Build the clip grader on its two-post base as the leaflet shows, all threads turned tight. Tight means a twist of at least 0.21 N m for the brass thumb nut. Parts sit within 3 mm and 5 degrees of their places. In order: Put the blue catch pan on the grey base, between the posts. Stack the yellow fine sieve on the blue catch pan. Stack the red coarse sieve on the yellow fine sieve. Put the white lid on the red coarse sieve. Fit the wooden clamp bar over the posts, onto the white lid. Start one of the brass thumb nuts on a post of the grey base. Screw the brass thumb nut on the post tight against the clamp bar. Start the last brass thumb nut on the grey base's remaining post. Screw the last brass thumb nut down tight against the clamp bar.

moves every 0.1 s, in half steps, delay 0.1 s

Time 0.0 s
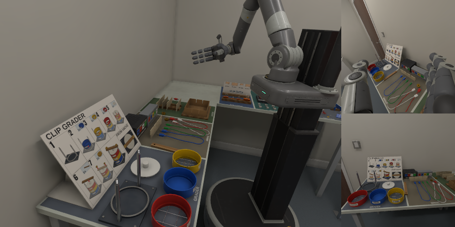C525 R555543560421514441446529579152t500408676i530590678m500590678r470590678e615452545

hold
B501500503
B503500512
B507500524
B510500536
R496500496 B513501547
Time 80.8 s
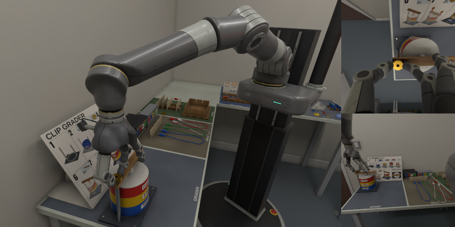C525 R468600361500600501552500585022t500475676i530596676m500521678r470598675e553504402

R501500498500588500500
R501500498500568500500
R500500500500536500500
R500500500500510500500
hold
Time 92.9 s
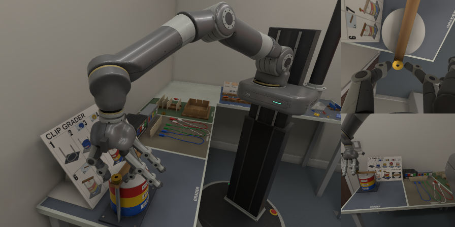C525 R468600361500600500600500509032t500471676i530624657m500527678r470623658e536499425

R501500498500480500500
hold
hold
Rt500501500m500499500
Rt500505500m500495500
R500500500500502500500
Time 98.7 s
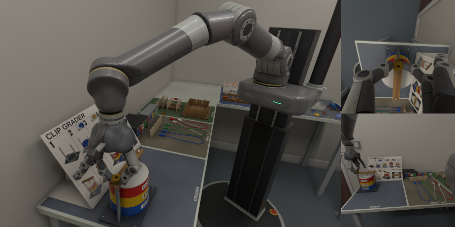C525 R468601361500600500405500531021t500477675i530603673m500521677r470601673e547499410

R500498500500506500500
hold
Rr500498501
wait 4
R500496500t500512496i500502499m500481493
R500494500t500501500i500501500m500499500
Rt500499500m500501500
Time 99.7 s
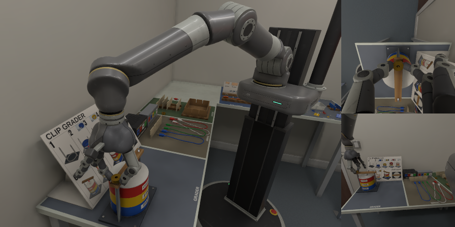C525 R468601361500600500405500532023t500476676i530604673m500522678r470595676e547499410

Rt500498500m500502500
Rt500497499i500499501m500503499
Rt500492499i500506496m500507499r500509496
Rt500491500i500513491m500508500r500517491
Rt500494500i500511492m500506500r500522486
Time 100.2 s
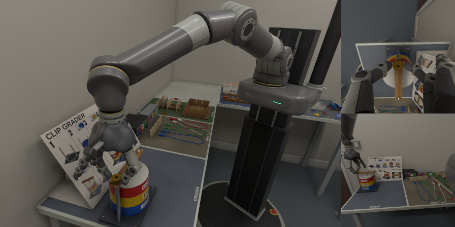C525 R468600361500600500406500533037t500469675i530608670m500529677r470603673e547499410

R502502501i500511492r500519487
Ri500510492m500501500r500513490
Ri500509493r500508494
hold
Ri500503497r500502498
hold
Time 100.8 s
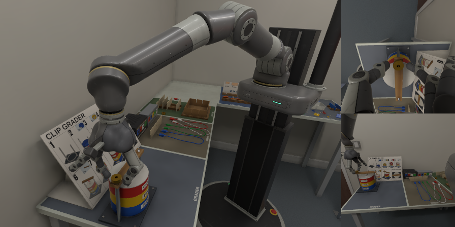C525 R468601361500600500406500533043t500466675i530622659m500532678r470623659e547499410

R501484506i500503497r500503497
R502454511502504504500i500504496
R506442530505512511500
R512452558511522519500
R515472579514530526500
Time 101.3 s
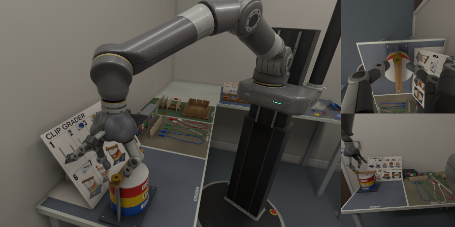C525 R468592366494600503408493539043t500466675i530622660m500532678r470622659e555486411

R517490590515536532500
R519500599516538534500
R520502609512542539500i500503497
R520502619511544545500i500504496
R520504623509544544500
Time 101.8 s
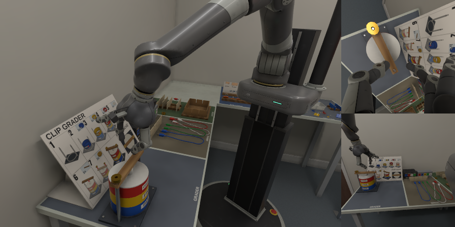C525 R473589394466592521436461566043t500466675i530622660m500532678r470622659e577472405

R520506623506544542500
R520506623502542537500
R518506622500540533500
R517508624497540529500
R517510624495542526500
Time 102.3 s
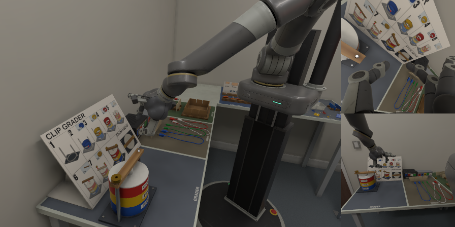C525 R478591432449575541488446584043t500466675i530622660m500532678r470622659e592479393

R516510625493542522500
R514510624492540516500
R515512622491540513500
R515514622491542511500
R515512622491542511500
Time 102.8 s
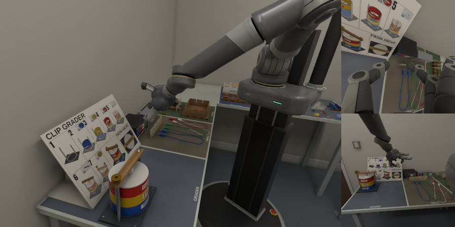C525 R483594467456572554531455584043t500466675i530622660m500532678r470622659e583484393

R515512622492542512500
R516512621490542512500e429498539
R515510622487540513500
R514508624482540512500
R515508622477540513500
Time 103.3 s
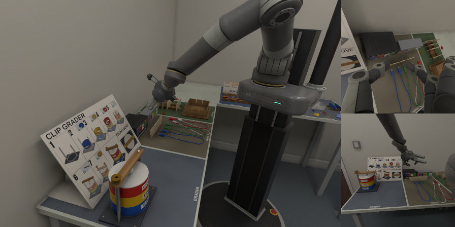C525 R487597498469574560563469571043t500466675i530622660m500532678r470622659e562482407

R515506615473536511500e426450619
R514504610473534509500e439456622
R512504601470532506500e448464623
R512504599468532505500e455476619
R512502599466532504500e457494608
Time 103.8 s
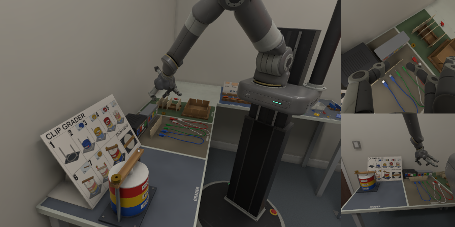C525 R491599529481586547587492549043t500466675i530622660m500532678r470622659e545472441

R513502597464534500500e455512602
R510502598464534500500e456520610
R511510600463534497500
R512524601464536496500
R513542597466538494500
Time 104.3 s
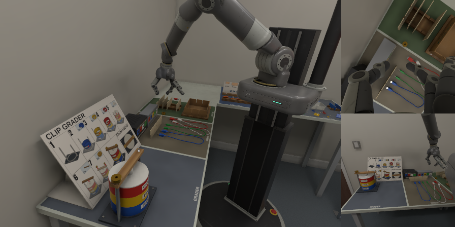C525 R494601556493598520598503518043t500466675i530622660m500532678r470622659e532480472

R511568579472534496500
R509586559479528496500
R505586532489518498500
R501572510497508501500
R501538498
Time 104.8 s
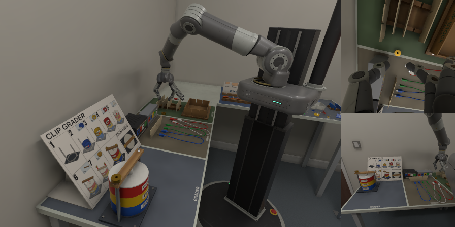C525 R497622572501600500600499492043t500466675i530622660m500532678r470622659e525500494

R501510498502502501500
hold
hold
hold
hold
R499498497
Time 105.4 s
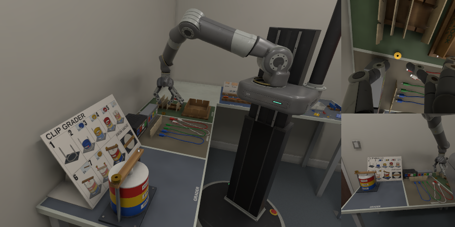C525 R497625572500600500600500490043t500466675i530622660m500532678r470622659e525501494

hold
hold
R500504500i500503497r500503497
R500530500t500501500m500497500r500502498
R498558499t500506499i500501499m500490498r500499500
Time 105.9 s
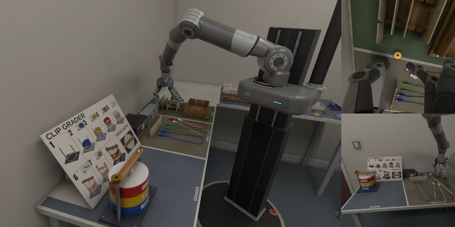C525 R497626572500600501600500491043t500466675i530621660m500532678r470622659e525503495

R500572500500498500500t500502500i500503497m500497500r500503497
R500572500t500508499i500501499m500490498r500501499
R500556500t500498501i500505496m500505502r500508493
R501536498t500498501m500505501r500505496
R500518500r500505496
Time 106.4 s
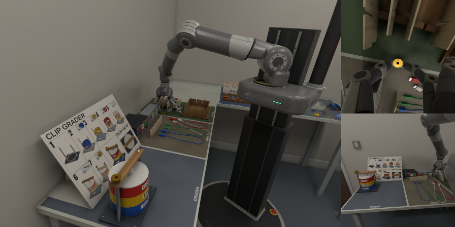C525 R496643572500600500600500491032t500470675i530620661m500526677r470622660e523514498

Ri500504496
Rr500501499
Rt500498500
Rt500503500i500503497m500497500
Rt500510500i500503497m500489500
hold
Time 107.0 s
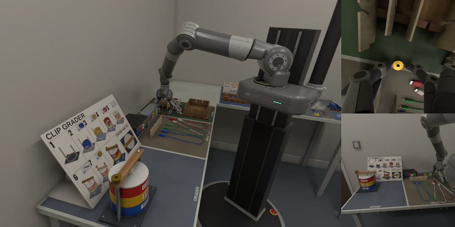C525 R496644572500600500600500491036t500469676i530621660m500529678r470623658e523514498

Rt500504499i500503498m500495499r500501499
Rt500507497i500499500m500490496r500497502
Rt500510496i500495504m500484494r500493506
R501494498i500492506m500485495r500491507
R501462498t500510497i500492506m500485495r500493505
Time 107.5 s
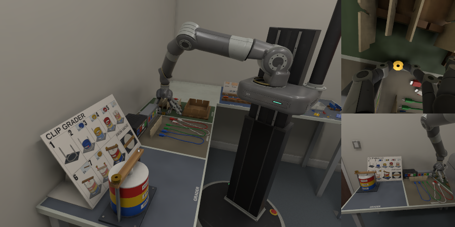C525 R496644572500600500600500491023t500475675i530619662m500522677r470616664e523514498

R500426500t500511497i500492506r500494504
R499396497498498499500i500492505m500485495r500493504
R501382491498492499500t500510497i500492505r500493504
R498382474500476500500i500492505r500493504
R495390453500458500500i500492505r500492504
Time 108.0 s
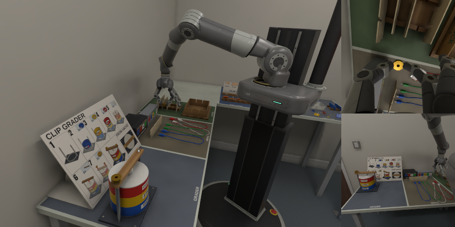C525 R496620570500600500600501496022t500476675i530606670m500522677r470606671e527494491

R491412430498436499500i500492504
R489436414499418497500i500495502r500494503
R489458407499412497500i500497501r500494502
R490470402499410497500i500496501
R490474402498410499500
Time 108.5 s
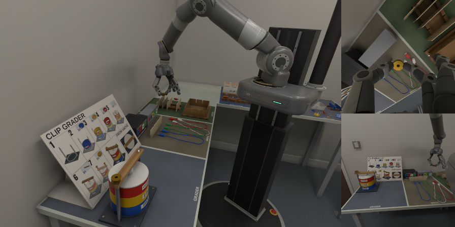C525 R494601549500600501579500562022t500476675i530598675m500522677r470596676e537473479

R489476404498410499500
R489476407498410499500
R490476405498412499500
R490474405498412499500
R490474405500412500500
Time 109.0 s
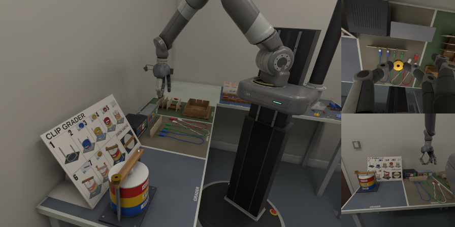C525 R491594522500600500503500600022t500476675i530594676m500522677r470594676e549460472

R489476404500410500500
R489476404498410499500
R490476405498412499500
R490476405498412499500
R490476405498412499500
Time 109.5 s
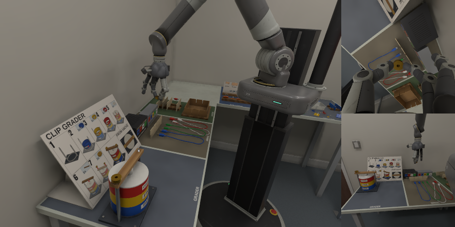C525 R488587495499600500425499566022t500476675i530594676m500522677r470594676e558452467

R489474407500412500500
R489476407500412500500
R489476404500412500500
R489476404498412499500
R490474405499412497500
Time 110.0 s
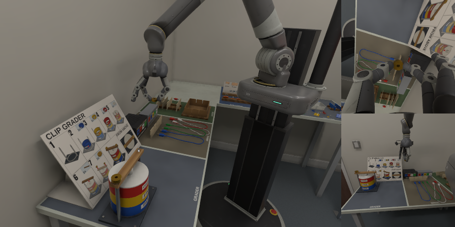C525 R485580469499600500401499485022t500476675i530594676m500522677r470594676e563449464

R489474407500410500500
R490476405500410500500
R490476405500412500500
R490476405498412499500
R489476407498412499500
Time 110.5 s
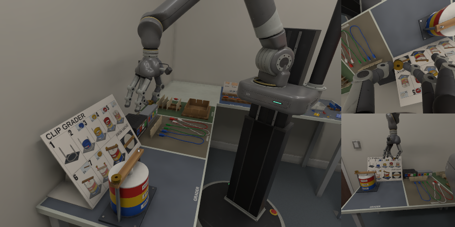C525 R482573439500600500456500410022t500476675i530594676m500522677r470594676e562450461

R489476407500412500500
R490478405500410500500
R489480407498410499500
R489490414498412499500
R491502422499412502500
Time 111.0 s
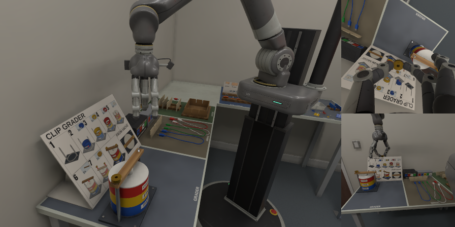C525 R480567416501600500533500406022t500476675i530594676m500522677r470594676e557455456

R495522432499410502500
R494542443498410499500
R494566458498412499500
R495582471499414502500
R499580483499428502500
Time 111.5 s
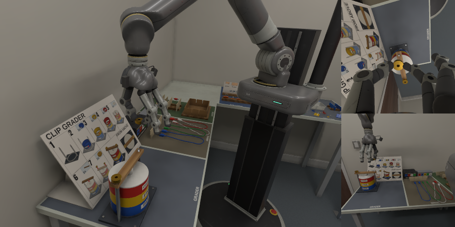C525 R478582399501600501596500472022t500476675i530594676m500522677r470594676e546465453

R502566494497446501500
R500538500497472501500
R499512502499492502500
hold
hold
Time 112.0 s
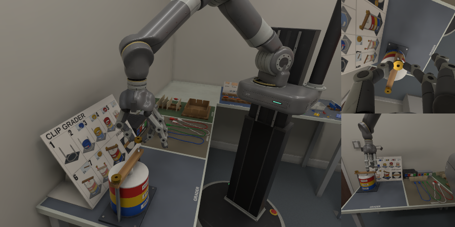C525 R478591398500600500600500497022t500476675i530594676m500522677r470594676e542470453

R499518502
R499536502
R500534500
R500520500
R502512501
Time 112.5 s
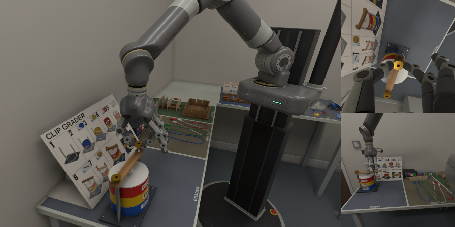C525 R478597398500600500600500497022t500476675i530594676m500522677r470594676e539473452

R502512501
hold
hold
hold
hold
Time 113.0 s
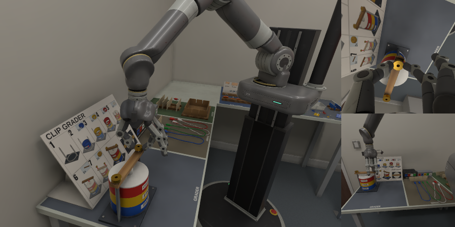C525 R478599399500600500600500497022t500476675i530594676m500522677r470594676e539474452

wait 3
R501500503
hold
hold
R502500501500526500500
R502500501500556500500
R502500501500582500500
R502500501500600500500
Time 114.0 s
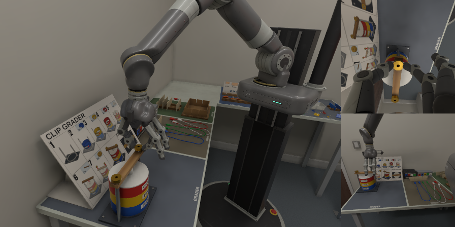C525 R478599399500600500591500460022t500476675i530594676m500522677r470594676e540473450

R502500501500606500500
R502500501501608498500
R502500501501608498500
R503500499500608500500
R504500501500608500500
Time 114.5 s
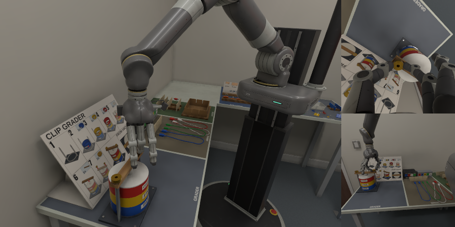C525 R478599399500600500501500400022t500476675i530594676m500522677r470594676e545471441

R503500499500606500500
R503500499500606500500
R503500499500608500500
R503500499500608500500
R501500498501606498500
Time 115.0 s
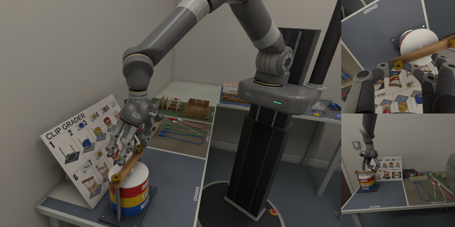C525 R478599399500600500420499440022t500476675i530594676m500522677r470594676e550471432

R501502498501606498500
R501502498500606500500
R501500498500608500500
R501500498500608500500
R500502500500606500500
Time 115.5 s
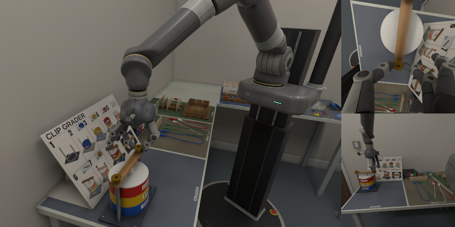C525 R478599399500600500413500548022t500476675i530594676m500522677r470594676e555473423

R500500500500606500500
R498500499500606500500
R500502500500606500500
R500502500502606501500
R499500502502606501500
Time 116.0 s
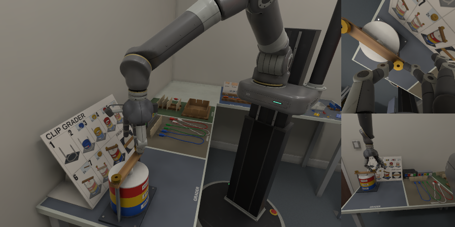C525 R478599398500600500497500600022t500476675i530594676m500522677r470594676e560477412

R499502502500606500500
R499502502500608500500
R499500502500606500500
R501502503500604500500
R501502503500588500500
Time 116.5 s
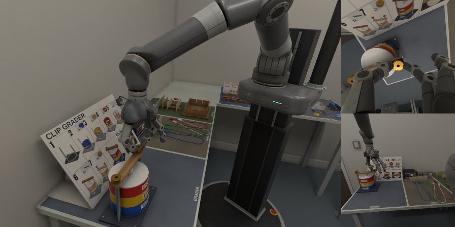C525 R478599398500600500579500562022t500476675i530594676m500522677r470594676e566485402

R501500503500566500500
R501500503500536500500
R499500502500512500500
hold
hold
